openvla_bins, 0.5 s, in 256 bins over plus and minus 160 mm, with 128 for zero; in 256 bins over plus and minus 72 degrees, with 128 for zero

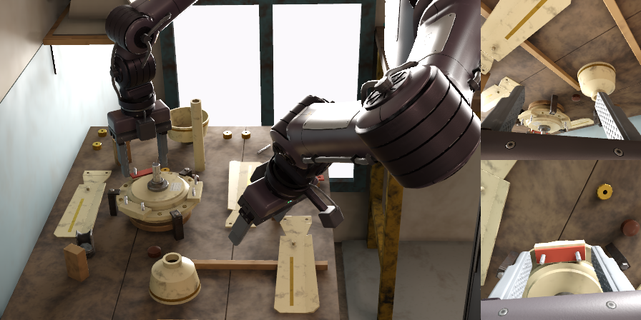R -188 9 1554, 4 86 50, 89 -26 37, 67. L 27 101 1241, -31 57 76, -74 36 -57, 80. Base. Camera 861, -3 -86 -50

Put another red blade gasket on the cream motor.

184 111 111 128 136 133 170 128 128 128 128 128 128 185 128 128 128
